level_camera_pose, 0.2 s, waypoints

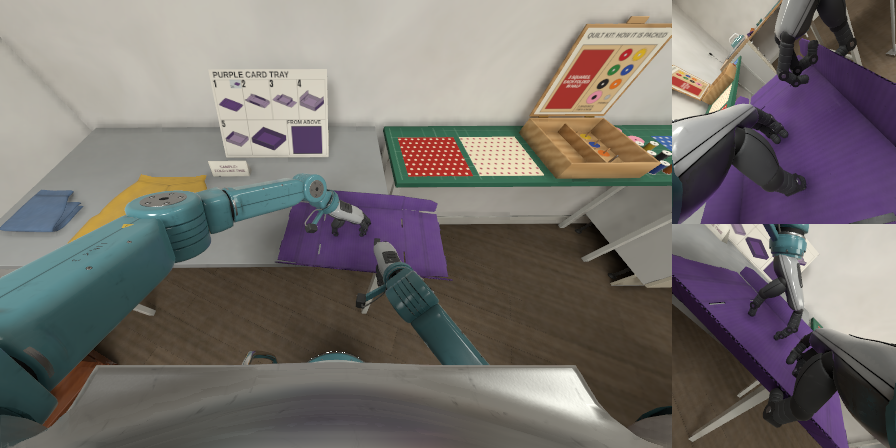R 114 569 260, 0 98 18, -3 -19 98, 28, tips 16 17 107, 16 76 107, 6 43 74. L 40 583 375, 1 100 1, -100 1 -9, 64, tips 12 -8 124, 21 -86 125, 3 -87 125. Base. Head 0 55. Camera 600, 0 82 57, 100 0 0
R529642315500598518497481598028t500500500i500500500m500500500 L510646344501600501400501491064t500500500i500500500m500500500 B500500500 E500500

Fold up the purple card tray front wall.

R528642318500599516498484599024t500503497i499500500m499500500 L510648343501600500400501492062t500498500m501499501
